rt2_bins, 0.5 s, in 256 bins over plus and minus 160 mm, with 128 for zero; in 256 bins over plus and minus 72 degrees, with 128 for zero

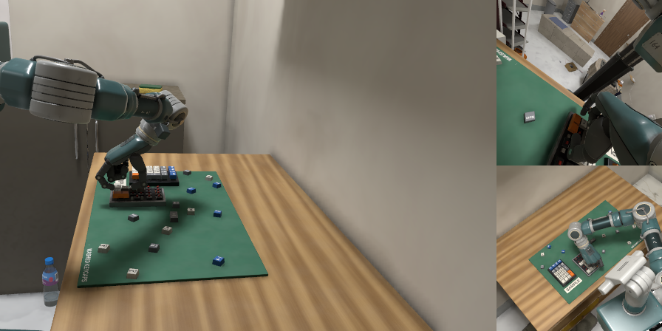R 423 -59 41, 1 -1 -100, -98 -19 -1, 22, tips 17 20 107, 17 72 108, 6 44 67, -10 42 59, -22 41 53. Base. Camera 634 -1065 463, 8 95 -32, 99 -5 9

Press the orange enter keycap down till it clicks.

0 143 132 128 129 122 128 194 128 128 128 128 128 128 128 128 131 128 128 130 128 127 130 128 128 128
